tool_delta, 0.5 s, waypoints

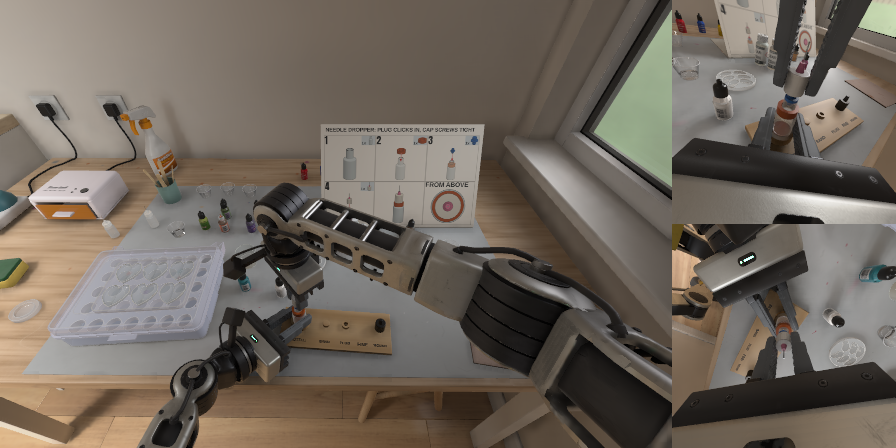R -71 463 299, 0 100 0, -63 0 77, 20. L -72 524 298, 65 26 71, 74 0 -67, 25. Base. Head 14 43. Camera 560, 0 68 73, 100 0 0

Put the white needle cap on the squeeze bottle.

R501500514500500500498 L500500500500500500497 B500500500
